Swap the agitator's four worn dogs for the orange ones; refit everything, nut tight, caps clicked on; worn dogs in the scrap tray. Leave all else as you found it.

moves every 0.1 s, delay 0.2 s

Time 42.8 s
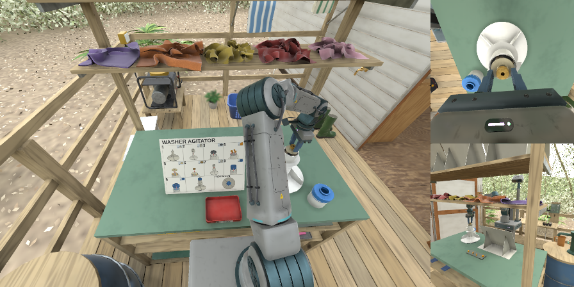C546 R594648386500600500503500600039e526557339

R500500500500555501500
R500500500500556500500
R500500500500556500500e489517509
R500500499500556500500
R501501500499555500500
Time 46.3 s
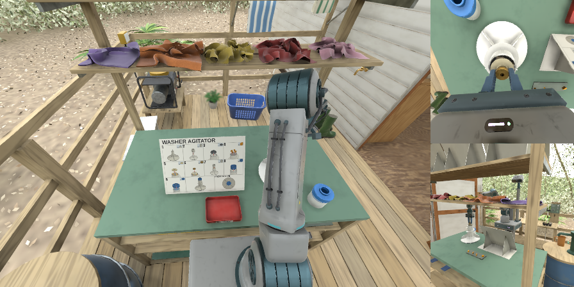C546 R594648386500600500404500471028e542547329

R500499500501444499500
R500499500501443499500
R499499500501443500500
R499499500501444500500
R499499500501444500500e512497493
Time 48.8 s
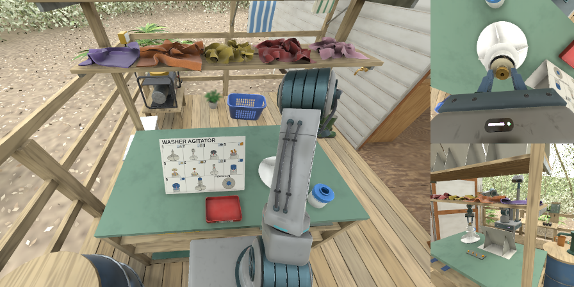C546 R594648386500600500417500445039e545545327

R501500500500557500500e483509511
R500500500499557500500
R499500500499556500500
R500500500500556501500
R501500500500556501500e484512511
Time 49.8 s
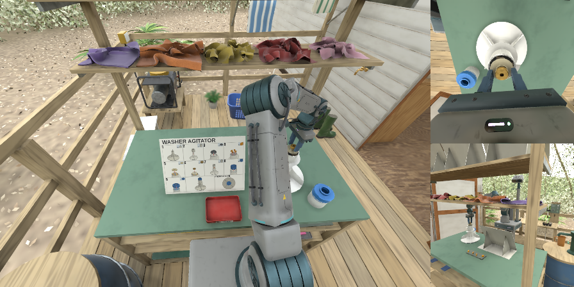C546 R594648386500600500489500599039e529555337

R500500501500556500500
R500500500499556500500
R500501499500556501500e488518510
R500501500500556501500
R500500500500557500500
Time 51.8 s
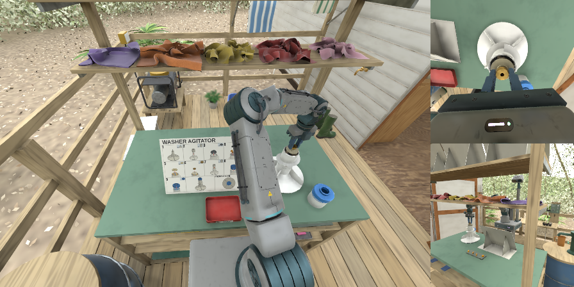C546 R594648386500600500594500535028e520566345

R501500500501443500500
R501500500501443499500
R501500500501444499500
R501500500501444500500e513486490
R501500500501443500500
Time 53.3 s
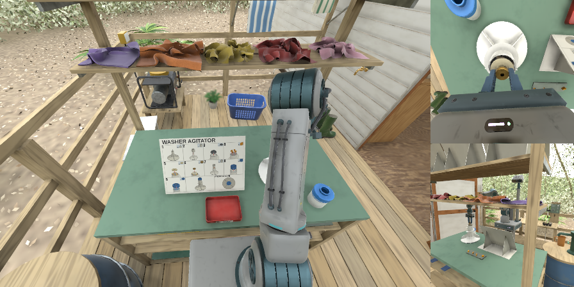C546 R594647386500600500404500471028e542546329

R500499500501444499500
R500499500501443500500
R500499500501443500500
R500499500501444500500
R500499500501444500500e511497493
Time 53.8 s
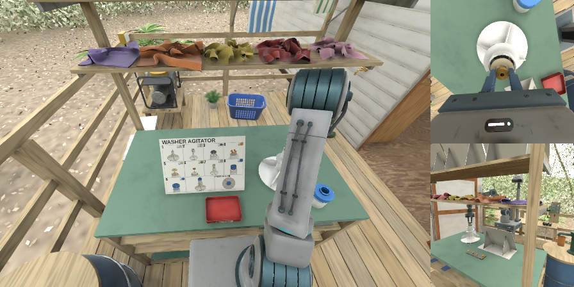C546 R594648386500600500476500403028e550544325

R499499500501444500500
R499499500501447500500
R499499500501466500500
R499499500501487500500
hold
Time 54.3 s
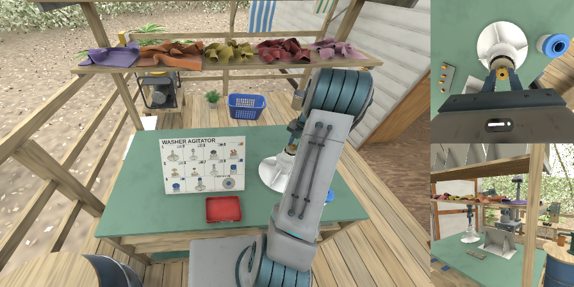C546 R594648386500600499567500426028e556543321

hold
R499499500500500500511
hold
hold
hold
R501501499500504501500
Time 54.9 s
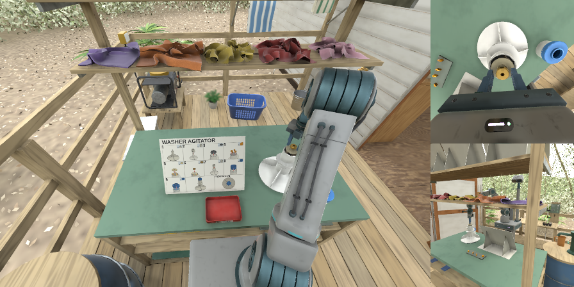C546 R594647386501600500570499429039e557542321

R501501499500523501500
R501500500500544500500
R500500500500555500500
R499500500500557500500
R500500500500557500500e483504509
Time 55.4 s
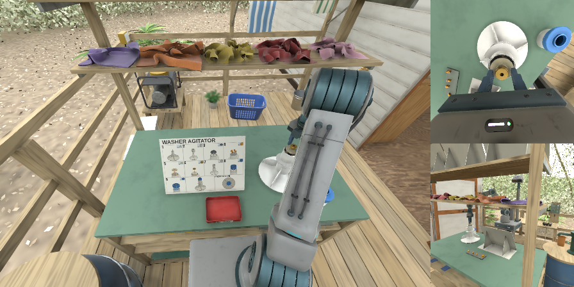C546 R594648386500600500544500410039e555543322

R500500500499557500500
R500500501499557500500
R501500500500557500500
R501500500500557501500e484505509
R500500500500556501500
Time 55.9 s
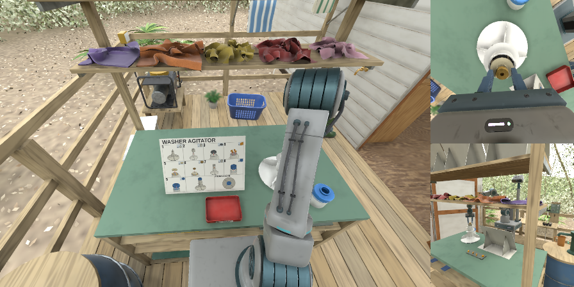C546 R594647386500600500445500416039e548544326

R499500501500556500500
R500500499499557500500
R500500499499557501500
R500500500500553501500e485509510
R500500501500534500500
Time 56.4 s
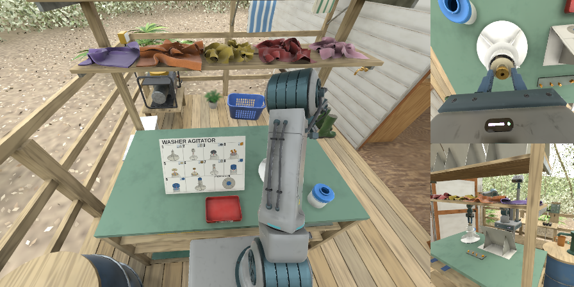C546 R594647386500600500400500504039e540547330

R500500500
hold
R501500500500500500461
hold
hold
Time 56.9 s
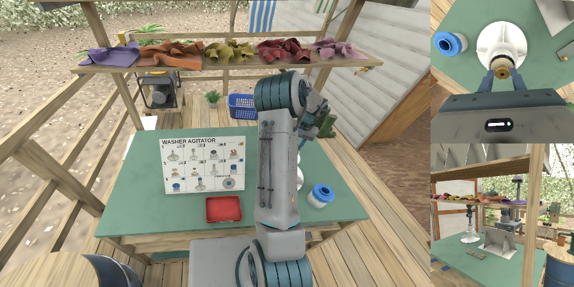C546 R594647386500600500415500553039e535550333

hold
R500500499500496500500
R500500499500477500500
R500500499500457500500
R500500499500447500500
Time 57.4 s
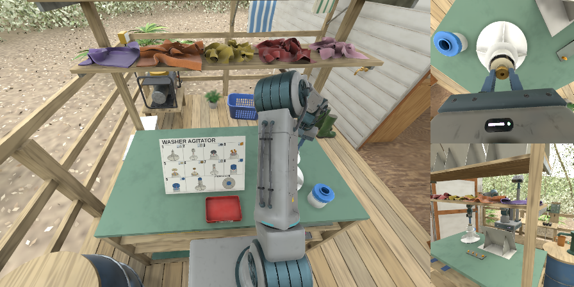C546 R594647386500600500414500551029e536550333

R500500499500445500500
R500500499501445500500e513493492
R500500499501445499500
R500500499500445499500
R500500499500445499500
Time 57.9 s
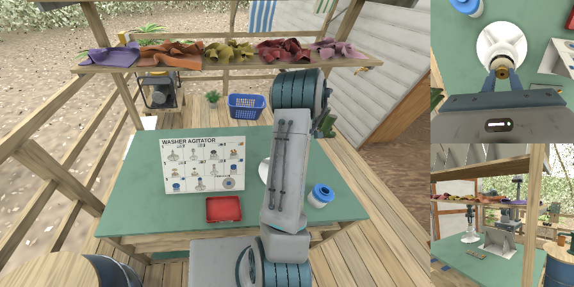C546 R594647386499600500406500465029e543546328

R500500500500444500500
R500500500501444500500
R500500500501445500500e512497492
R501499500501445500500
R501499500501445500500
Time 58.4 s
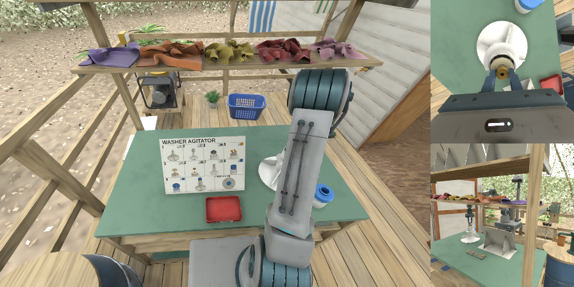C546 R594648386500600500480500402029e551543324

R500499500501449500500
R500498500501467500500
R500497500
R500497500500498500500
hold
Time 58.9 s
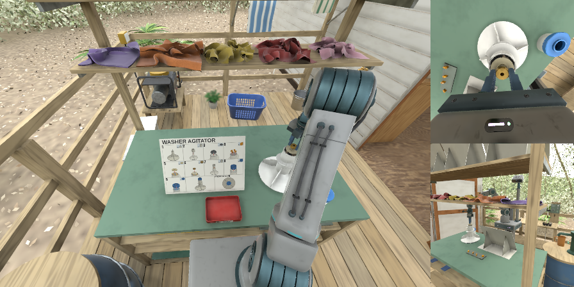C546 R594647386500600500562500422029e557542320

hold
hold
R507495500500509500500
R517490500500519500500
R530493500500532500500
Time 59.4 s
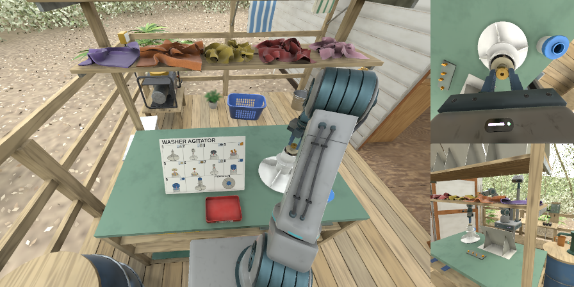C546 R594646386500600500563500422029e557542320

R539500500499543500500e507513514
R543510501499548500500e509519519
R541517502500549500500e511523521
R537525500500550500500
R533530500500550500500
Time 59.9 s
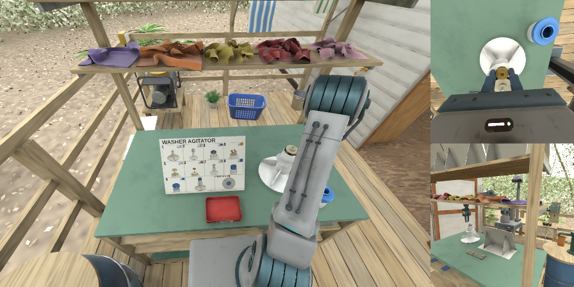C546 R612646386500600500499500400029e560547325

R530534500500550500500
R529535500500550500500
R527536500500550500500
R525537500500549500500
R522538500500549500500e508537519
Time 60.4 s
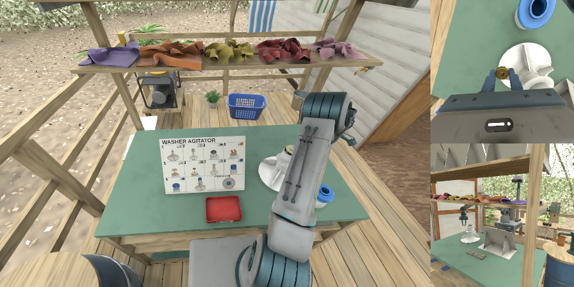C546 R629663386499600500420500440029e567562336

R519539500500550500500e506538518
R515541501500550500500
R513542500500549499500
R511542499500547500500
R509539500500542500500
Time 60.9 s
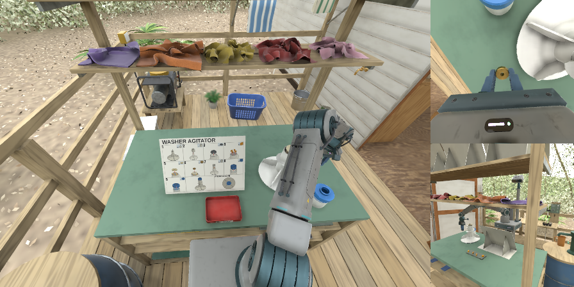C546 R639684386500600500403500526029e573581345

R507533500500529500500
R504526500500517500500
R501522500500508500500
R500519499500504500500
R500512500
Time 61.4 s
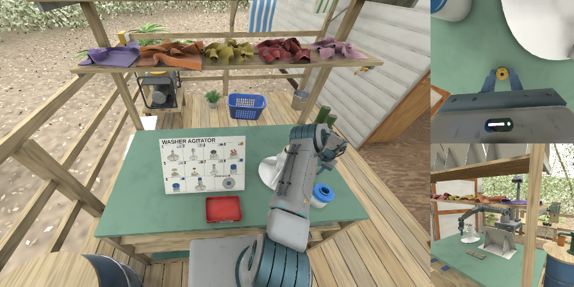C546 R643702386500600500431500573029e576597348

hold
hold
R500501500500500500515
R500498500
R499488500
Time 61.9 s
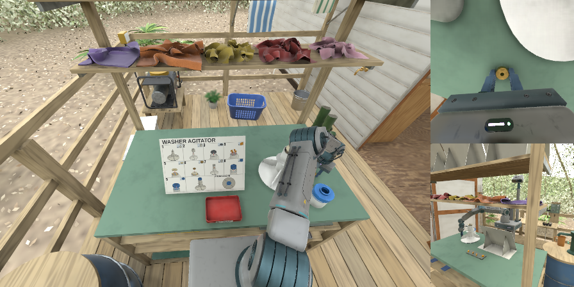C546 R643705386500600500433500574029e577601349

R498475500
R495464500e488475500
R492458500500501500500e484471500
R489452500
R487449500500501500500
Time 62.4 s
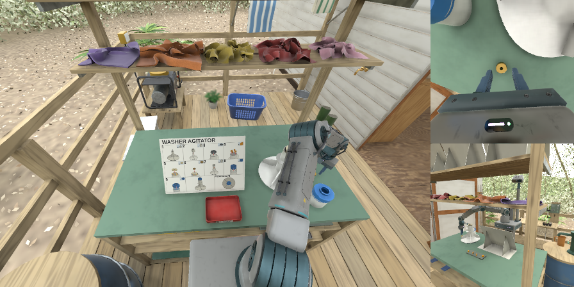C546 R641695386500600500433500574044e575595348

R484448499500501500500
R480449500499502500500
R476451500499502500500
R472453500e471469492
R470455499500501501500e470470490
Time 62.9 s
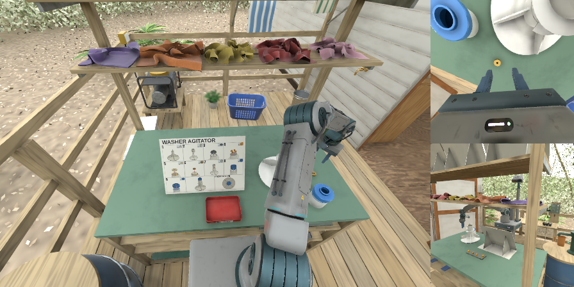C546 R633668386501600500435500576044e564576346

R467457500500502501500
R461464500
R455473499499501500500
R450485499499501500500
R451495499499502500500
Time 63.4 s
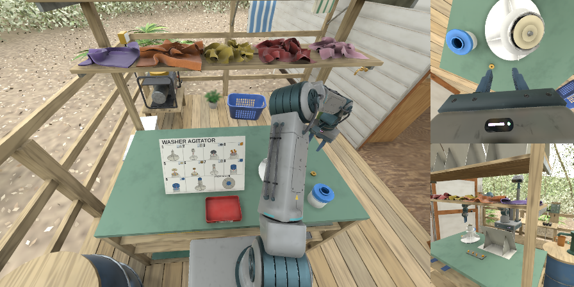C546 R615646386500600501437500578044e548559340

R460501500e472491493
R471502500e480495496
R485502500e490497498
Re497499499
hold
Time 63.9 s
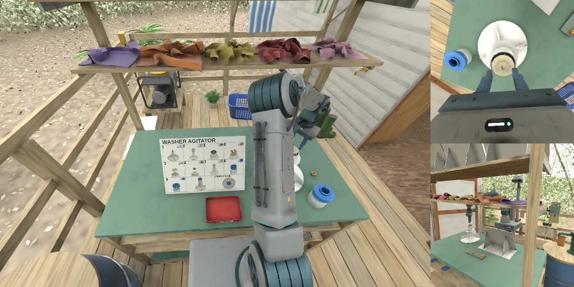C546 R595644386501600500439501579044e533551334

hold
R500505500
R500511500
R500514500
R500512499
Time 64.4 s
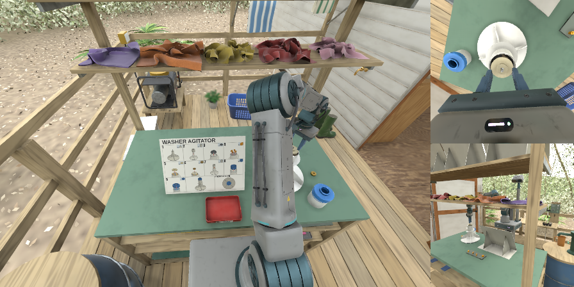C546 R594646386500600500439501579044e532551335

R500507499
hold
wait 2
R500501500
R500503500
R500504500
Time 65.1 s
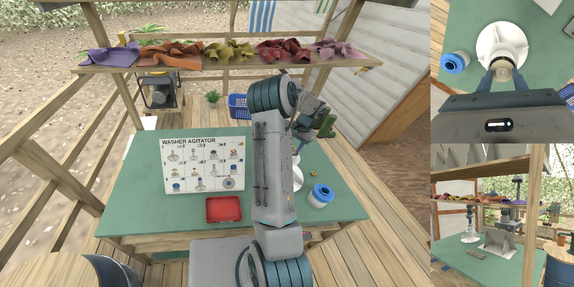C546 R594650386500600500439500579044e532553336

R500504500
R500500500
hold
hold
hold
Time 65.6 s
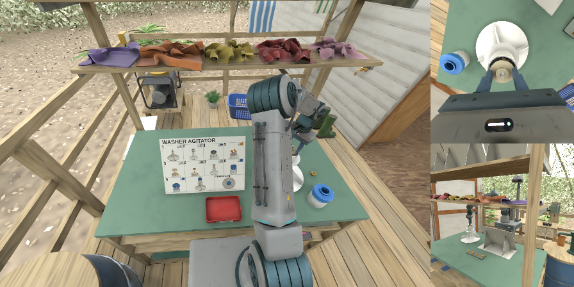C546 R594651386500600500439500579044e532553336

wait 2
R500500500500500500460
R500500500500500500460
R500499500500500500460
R500499499500500500490
R500499499500500500490
R500500500500500500490
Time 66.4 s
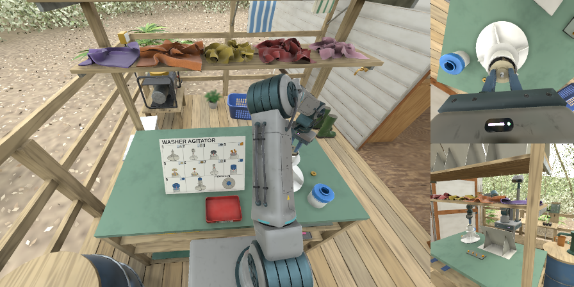C546 R594651386500600500439501579027e532553336

hold
hold
hold
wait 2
R501488499
R504478499500501500500
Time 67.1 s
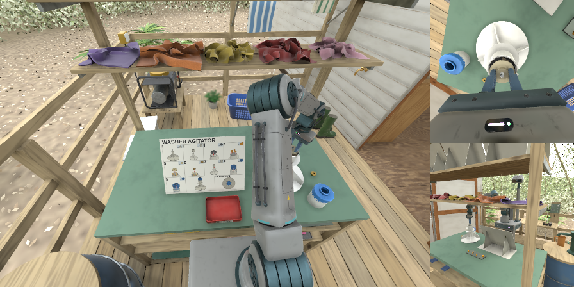C546 R594651386500600500439501579027e532553336

R516479496501502500500
R532489493500504500500
R545499491500506501500
R550508490500507500500
R549519490500507500500e531520513
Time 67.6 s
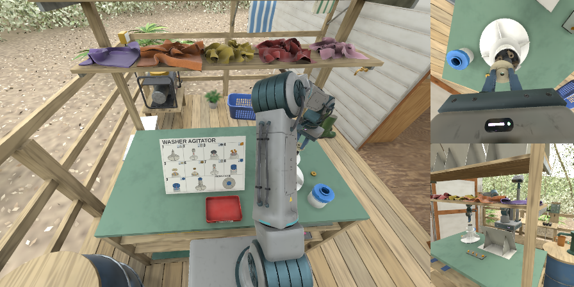C546 R601644384500600500441500581027e536551334

R544529491500507500500e531525515
R539537492500507500500e530527514
R536542492501506499500e529528513
R534544493501506499500
R533544493501507500500
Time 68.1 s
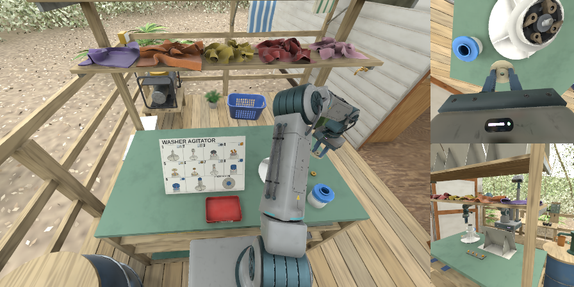C546 R624655379499600499452500588027e553562341

R534544493500507500500
R534544493500507500500
R533544493501507499500
R533543493501507499500
R531541494501506500500
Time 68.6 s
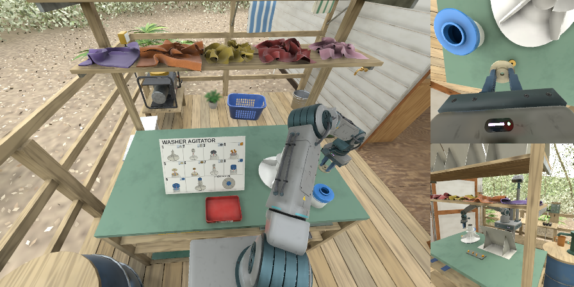C546 R642678375499600500463500593027e570580345

R527538495500505500500e525539497
R518531496500504500500
R510524498
R504520499501501499500
R502519500
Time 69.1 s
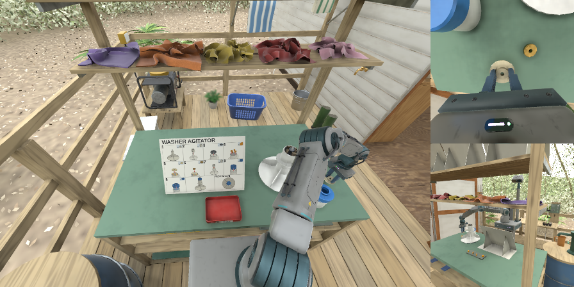C546 R657699372499600500472500596027e584599344

R500512500
hold
hold
R499501500500500500517
R499499500
